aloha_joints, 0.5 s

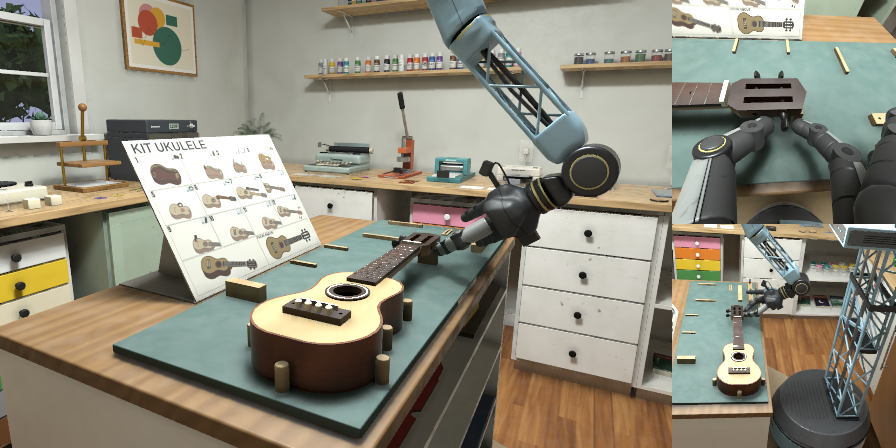R joints -1 95 4 130 7 -98 90, 476 18 69, 81 -7 -58, -8 -100 1, 22, tips 0 -25 176, 30 123 159, 0 20 179, -30 123 159. Torso joints 886. Base. Camera 256 908 307, 46 -86 -22, -88 -47 1
[-0.023, 1.653, 0.076, 2.260, 0.127, -1.718, 1.578, 0.14, 0.000, -0.025, 0.176, 0.030, 0.123, 0.159, 0.000, 0.020, 0.179, -0.030, 0.123, 0.159, 0.886, 0.000, 0.000, 0.000]

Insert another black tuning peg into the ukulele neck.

[-0.028, 1.670, 0.069, 2.298, 0.113, -1.774, 1.581, 0.09, 0.000, -0.020, 0.176, 0.030, 0.124, 0.157, 0.000, 0.014, 0.178, -0.030, 0.125, 0.156, 0.886, 0.000, 0.000, 0.000]
